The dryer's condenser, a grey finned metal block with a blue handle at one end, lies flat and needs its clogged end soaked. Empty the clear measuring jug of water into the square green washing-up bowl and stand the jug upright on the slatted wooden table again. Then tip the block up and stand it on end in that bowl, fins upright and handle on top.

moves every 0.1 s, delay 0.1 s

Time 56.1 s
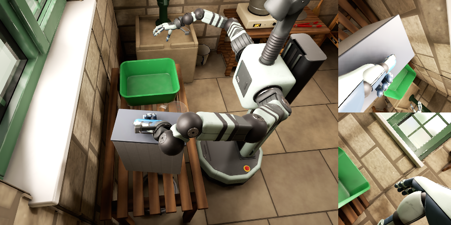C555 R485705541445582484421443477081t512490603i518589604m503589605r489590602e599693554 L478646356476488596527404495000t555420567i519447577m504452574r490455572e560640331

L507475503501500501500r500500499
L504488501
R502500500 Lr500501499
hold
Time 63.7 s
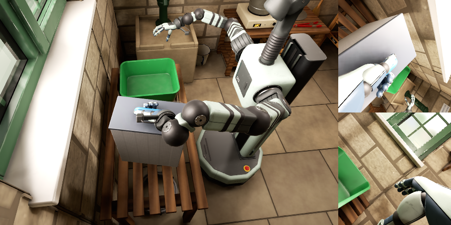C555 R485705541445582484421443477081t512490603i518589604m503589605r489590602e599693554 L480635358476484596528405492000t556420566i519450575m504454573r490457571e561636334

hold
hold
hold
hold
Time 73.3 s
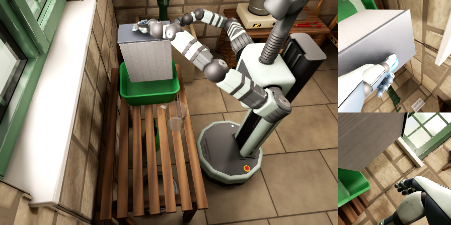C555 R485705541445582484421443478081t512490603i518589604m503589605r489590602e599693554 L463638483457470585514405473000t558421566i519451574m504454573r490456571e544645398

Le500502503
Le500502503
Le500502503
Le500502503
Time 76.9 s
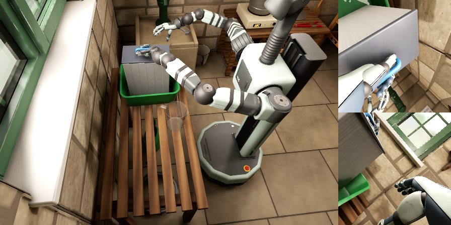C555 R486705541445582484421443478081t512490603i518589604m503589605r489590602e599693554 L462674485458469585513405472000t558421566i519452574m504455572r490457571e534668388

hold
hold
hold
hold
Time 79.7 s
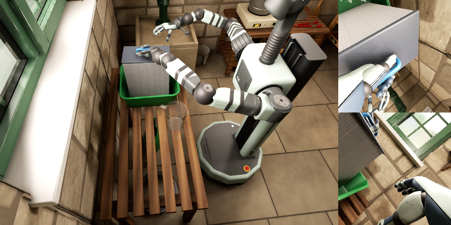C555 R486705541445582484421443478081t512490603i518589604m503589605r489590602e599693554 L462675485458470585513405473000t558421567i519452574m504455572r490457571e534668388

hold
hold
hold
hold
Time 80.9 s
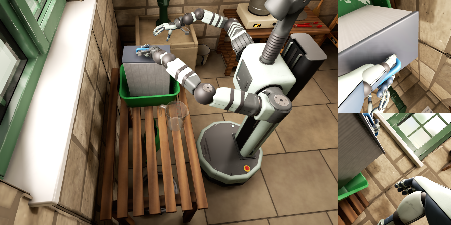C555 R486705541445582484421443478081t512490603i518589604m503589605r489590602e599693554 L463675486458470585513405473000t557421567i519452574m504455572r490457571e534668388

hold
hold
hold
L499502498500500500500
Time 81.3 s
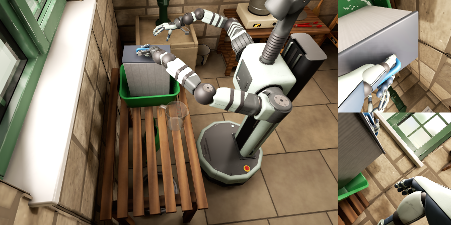C555 R486705541445582484421443478081t512490603i518589604m503589605r489590602e599693554 L463674486458470585513405473000t557421567i519452574m504455572r490457571e534668388

hold
hold
hold
hold
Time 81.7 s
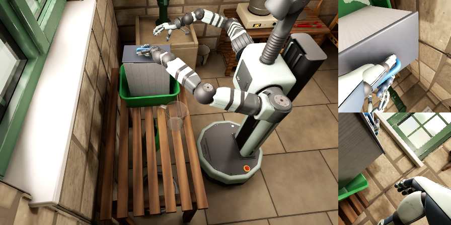C555 R486705541445582484421443478081t512490603i518589604m503589605r489590602e598693554 L463674486457470585513405473000t557421567i519452574m504455572r490457571e534668388

hold
hold
hold
hold
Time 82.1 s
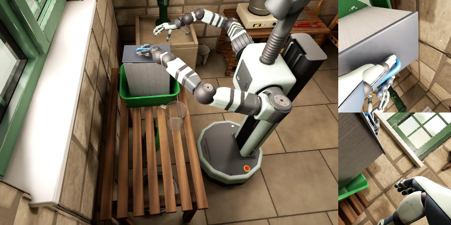C555 R486705541445582484421443478081t512490603i518589604m503589605r489590602e598693554 L463674486457470585513405473000t557421567i519453574m504455572r490457571e534667388

hold
hold
hold
hold
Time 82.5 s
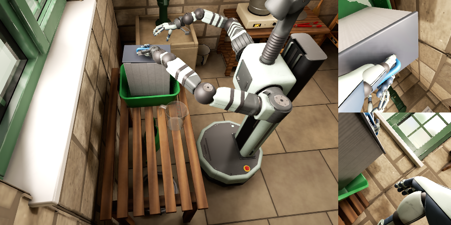C555 R486705541445582484421443478081t512490603i518589604m503589605r489590602e599693554 L463674486457470585513405473000t556421567i519453574m504455572r490457571e534667389

hold
hold
hold
hold
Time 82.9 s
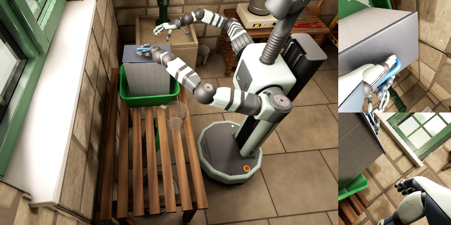C555 R486705541445582484421443478081t512490603i518589604m503589605r489590602e599693554 L463674486457470585513405473000t556421567i519453574m504455572r490457571e534667389

hold
hold
hold
hold
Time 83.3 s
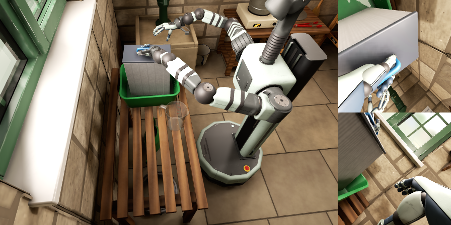C555 R486705541445582484421443478081t512490603i518589604m503589605r489590602e599693554 L463674486457470585513405473000t556421567i519453574m504455572r490457571e534667389

hold
hold
hold
hold
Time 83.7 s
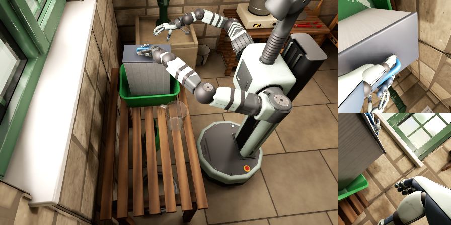C555 R486705541445582484421443478081t512490603i518589604m503589605r489590602e599693554 L463674486457470585513405473000t556421567i519453574m504455572r490457571e534667389

hold
hold
hold
hold
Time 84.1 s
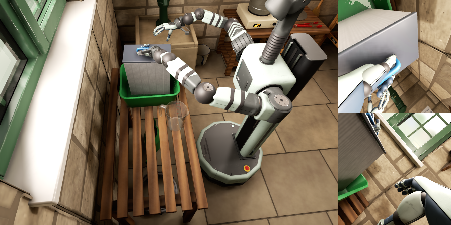C555 R486705541445582484421443478081t512490603i518589604m503589605r489590602e599693554 L463674486457470585513405473000t556421567i519453574m504455572r490457571e534667389

hold
hold
L498504496
Lm500500499
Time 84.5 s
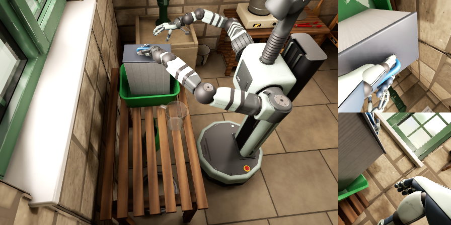C555 R486705541445582484421443478081t512490603i518589604m503589605r489590602e599693554 L463674486457470585513405473000t556421567i519453574m504455572r490457571e534667389

hold
hold
Li500500499
hold
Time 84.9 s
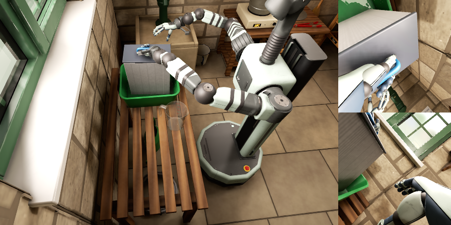C555 R486705541445582484421443478081t512490603i518589604m503589605r489590602e598693554 L463674486457470585513405473000t556421567i519453573m504456571r490457571e534667388

hold
hold
hold
hold
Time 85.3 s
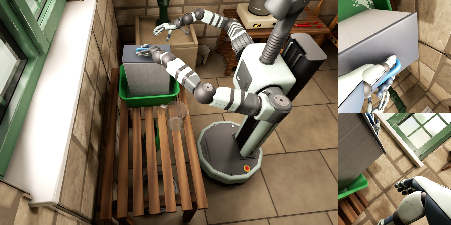C555 R486705541445582484421443478081t512490603i518589604m503589605r489590602e598693554 L462674485457470585513405473000t556421567i519453573m504456570r490457571e534667388

hold
hold
hold
hold
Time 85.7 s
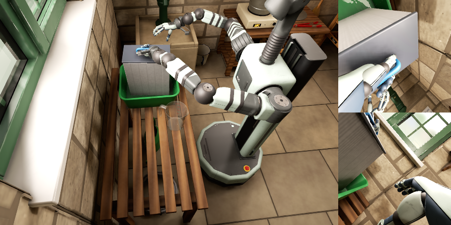C555 R486705541445582484421443478081t512490603i518589604m503589605r489590602e598693554 L462674485457470585513405473000t556421567i519453573m504456571r490457571e534667388

hold
hold
hold
hold
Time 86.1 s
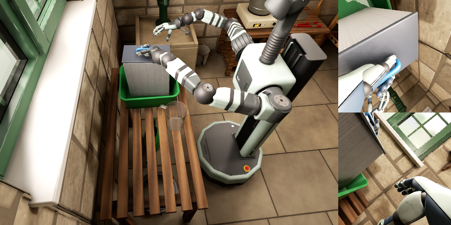C555 R486705541445582484421443478081t512490603i518589604m503589605r489590602e599693554 L462674485457470585513405473000t556421567i519453573m504456571r490457571e534667388

hold
hold
hold
hold
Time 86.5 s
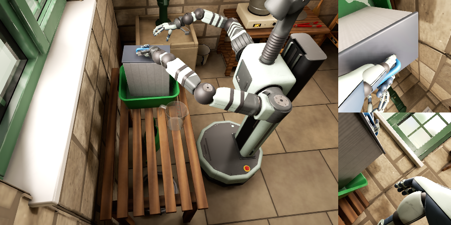C555 R486705541445582484421443478081t512490603i518589604m503589605r489590602e599693554 L462675485457470585513405473000t556421567i519453573m504456571r490457571e534668388

hold
hold
hold
hold
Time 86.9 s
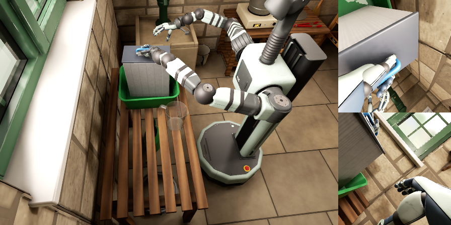C555 R486705541445582484421443478081t512490603i518589604m503589605r489590602e599693554 L462675485457470585513405473000t556421567i519453573m504456571r490457571e534668388

hold
hold
hold
hold
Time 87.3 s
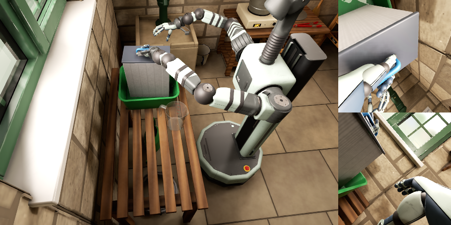C555 R486705541445582484421443478081t512490603i518589604m503589605r489590602e599693554 L462675485457470585513405473000t557421567i519452573m504456571r490457571e534668388

hold
hold
hold
hold
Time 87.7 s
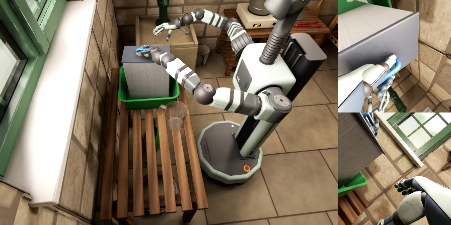C555 R486705541445582484421443478081t512490603i518589604m503589605r489590602e599693554 L462675485457470585513405473000t557421567i519452573m504456571r490457571e534668388

hold
hold
hold
hold
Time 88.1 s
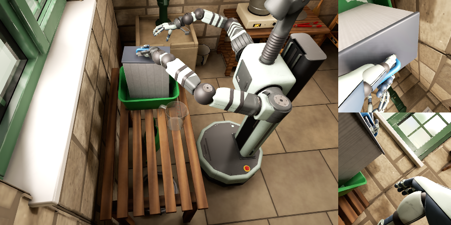C555 R485705541445582484421443478081t512490603i518589604m503589605r489590602e599693554 L462675485457470585513405473000t557421567i519452573m504456571r490457571e534668388

hold
hold
hold
hold
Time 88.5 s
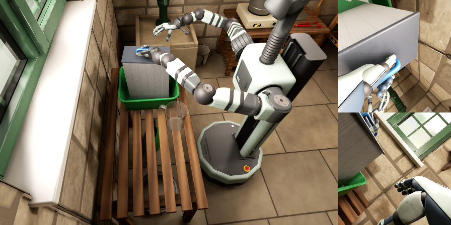C555 R485705541445582484421443478081t512490603i518589604m503589605r489590602e599693554 L462675485457470585513405473000t557421567i519452573m504456571r490457571e534668388

hold
hold
hold
hold
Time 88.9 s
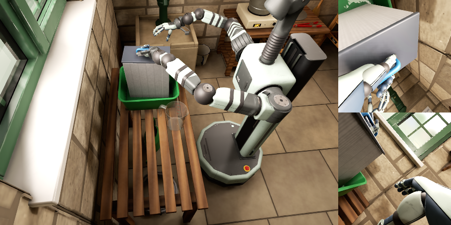C555 R486705541445582484421443478081t512490603i518589604m503589605r489590602e599693554 L462675485457470585513405473000t557421567i519452573m504456571r490457571e534668388

hold
hold
hold
hold
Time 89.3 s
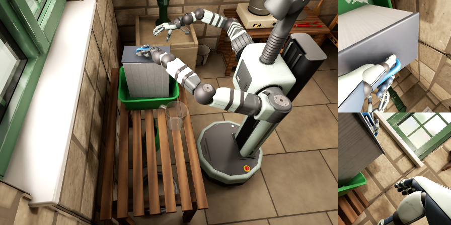C555 R486705541445582484421443478081t512490603i518589604m503589605r489590602e599693554 L462675485457470585513405473000t557421567i519452573m504456571r490457571e534668388

hold
hold
hold
hold
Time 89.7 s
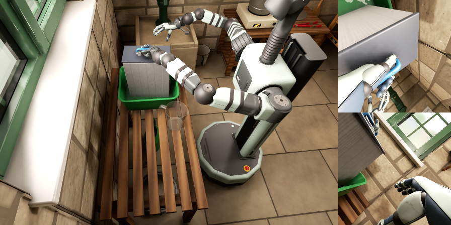C555 R486705541445582484421443478081t512490603i518589604m503589605r489590602e599693554 L462675485457470585513405473000t557421567i519453573m504456571r490457571e534668388

L502502495506504503500t498499500
L503501491511508505500m500499502r500499500
L503500489512510505500i500497504m500494508r500495506
L503500489513510505500i500499500m500496506r500497502
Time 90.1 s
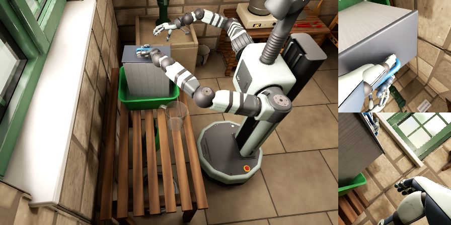C555 R486705541445582484421443478081t512490603i518589604m503589605r489590602e599693554 L463674484463462585514407465000t557421566i519452574m504455571r490457571e534671385

L503501491513510505500i500496504m500492509r500494507
L504502491513509506500i500490508m500483514r499489510
L504503491515508506500t496500505i500483513m500474517r499485514
L503505491516506505500t495500505i499480509m500471512r499485509
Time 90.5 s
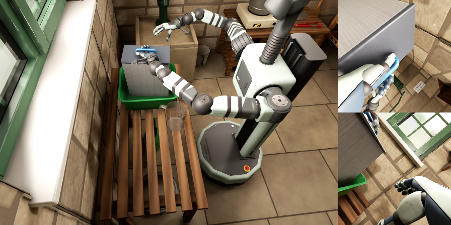C555 R485705541445582484421443478081t512490603i518589604m503589605r489590602e598693554 L464672481476446581514416448000t558420563i520445581m504447583r490450579e533678382

L503507492516505504500t494499503i499483505m500473505r499489505
L502508492514505504500t497500503i499490501m500480500
L502510494508503502500t497500502i499496500r500498501
L501511495t497500502i500501500m499493498
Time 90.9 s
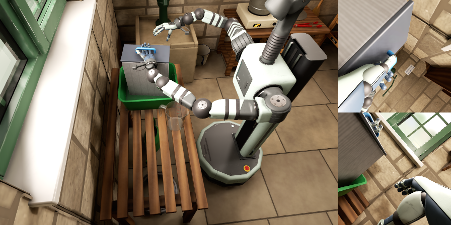C555 R486705541445582484421443478081t512490603i518589604m503589605r489590602e599693554 L465670478487427567515432428000t555420567i519422590m505420597r489435589e534688384

Lt496499501i500503500m499497498
Lt498500500i500505500m499499498
Lt497499500i500507499m499500498
Lt497499499i500509499m499500498
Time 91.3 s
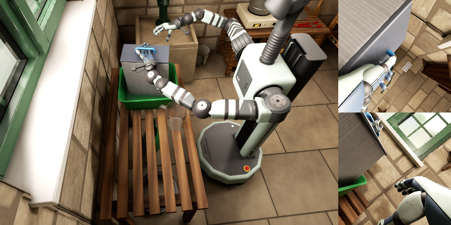C555 R486705541445582484421443478081t512490603i518589604m503589605r489590602e598693554 L465669477488424564516435426000t554421569i519421590m504421596r489434589e534689385

Lt496498499i500510498m499501498
Li500512498m499501498
Li500512498m499501498
L503508499i500512498m499501498
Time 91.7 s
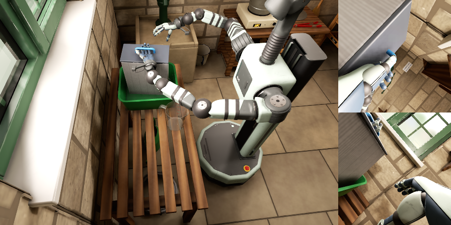C555 R486705541445582484421443478081t512490603i518589604m503589605r489590602e598693554 L465669477488425565516434427000t554421568i519426588m504426594r489434589e534688385

L503504499t497497499i500512498m499500499
L503502499i500512498
Li500512498
Lt495496499m500498500
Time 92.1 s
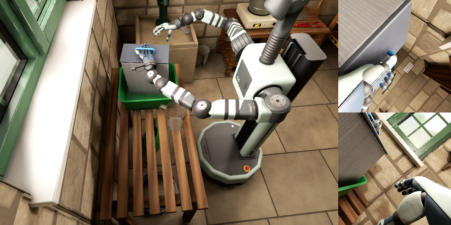C555 R485705541445582484421443478081t512490603i518589604m503589605r489590602e599693554 L465669477488426566515433428000t556421568i519430587m504429593r489434589e534688384

Lt494496499
Lt495497499i500511499
Lt494497499
Lt495497499i500512499
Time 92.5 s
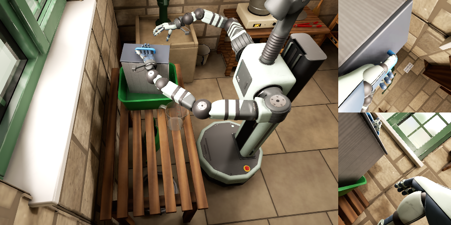C555 R486705541445582484421443478081t512490603i518589604m503589605r489590602e599693554 L465669477487426566514433428000t556420567i519431587m504430593r489434589e534688383

Lt494497499
Lt493497499
Lm500497501
Lt493497500
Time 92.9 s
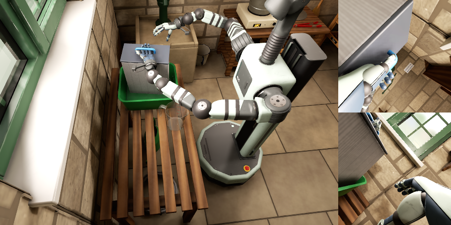C555 R486705541445582484421443478081t512490603i518589604m503589605r489590602e599693554 L465669477487427567514432428000t555420566i519432588m504430593r489434589e534688383

Lm501497500
Lm501497500
hold
Lt492497500
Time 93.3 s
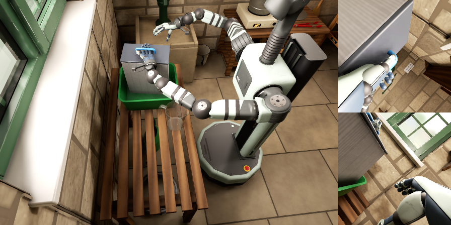C555 R486705541445582484421443478081t512490603i518589604m503589605r489590602e599693554 L465669477487427567513432428000t555420566i519432588m504430594r489434589e534688383

hold
hold
Lt492496501i500512498m501497499
hold
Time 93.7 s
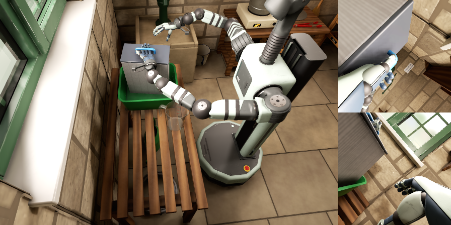C555 R486705541445582484421443478081t512490603i518589604m503589605r489590602e599693554 L465669477487427567513432428000t555420566i519432588m504429594r489434589e534688383

hold
Lt492497501
Lt491497501
hold
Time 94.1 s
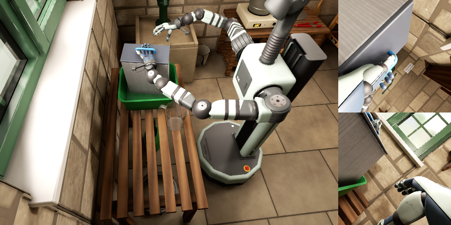C555 R486705541445582484421443478081t512490603i518589604m503589605r489590602e599693554 L465669477487427567513432428000t554419567i519432588m504430593r489434589e534688383

hold
Lt492498501i500512499m500496499
hold
hold
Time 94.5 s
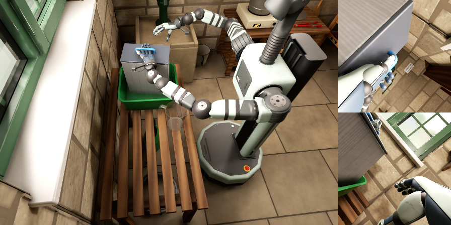C555 R486705541445582484421443478081t512490603i518589604m503589605r489590602e599693554 L465669477486427567513432428000t554419567i519432588m504430593r489434589e534688383

Lm500496500
Li500512498
Lt491497501m500495500
hold
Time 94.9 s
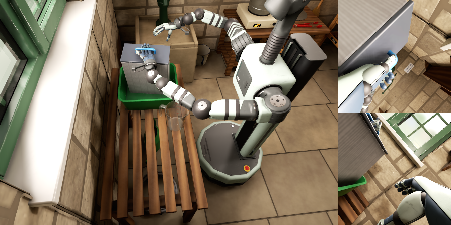C555 R486705541445582484421443478081t512490603i518589604m503589605r489590602e599693554 L465669477486427567513432428000t554420567i519432588m504430593r489434589e534688383

hold
hold
Li501512497
hold
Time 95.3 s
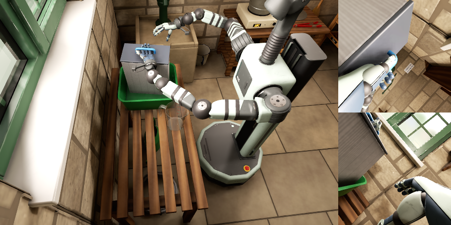C555 R486705541445582484421443478081t512490603i518589604m503589605r489590602e599693554 L465669477486427567513432428000t554420567i519432588m504430593r489434589e534688383

Lm500495500
hold
hold
hold
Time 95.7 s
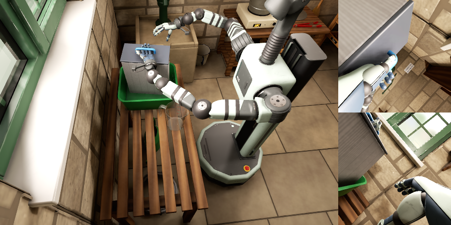C555 R486705541445582484421443478081t512490603i518589604m503589605r489590602e599693554 L465669477486427567513432428000t554420567i520432588m504430594r489434589e534687383

hold
hold
hold
hold
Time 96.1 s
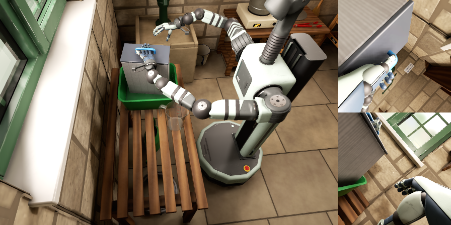C555 R486705541445582484421443478081t512490603i518589604m503589605r489590602e599693554 L465669477486427567513432428000t554420567i520432588m504429594r489434589e534687383

hold
hold
hold
Lt490497501
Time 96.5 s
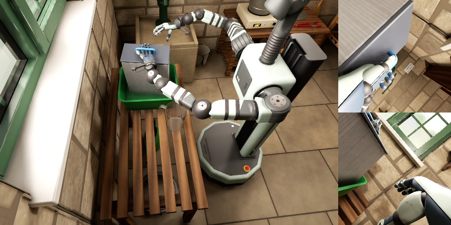C555 R486705541445582484421443478081t512490603i518589604m503589605r489590602e599693554 L465669477486427567513432428000t554420567i520432588m504429594r489434589e534687383

hold
Li500511498m499495499
Lt490496501
hold
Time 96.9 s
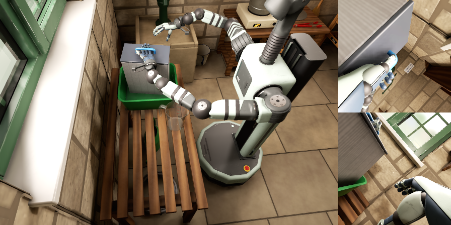C555 R486705541445582484421443478081t512490603i518589604m503589605r489590602e599693554 L465669477486427567513432428000t554420567i520432588m504429594r489434589e534687383

hold
Lm500495499
hold
hold
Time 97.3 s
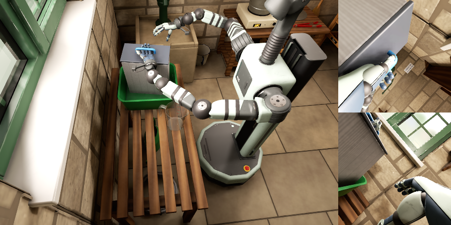C555 R486705541445582484421443478081t512490603i518589604m503589605r489590602e599693554 L465669477486427567513432428000t554419567i519432588m504430593r489434589e534688383

hold
Lt491497501
Lm500494500
hold
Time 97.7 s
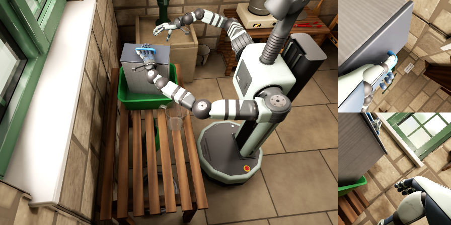C555 R486705541445582484421443478081t512490603i518589604m503589605r489590602e599693554 L465669477486427567513432428000t554419567i519432588m504430593r489434589e534688383

hold
hold
hold
hold
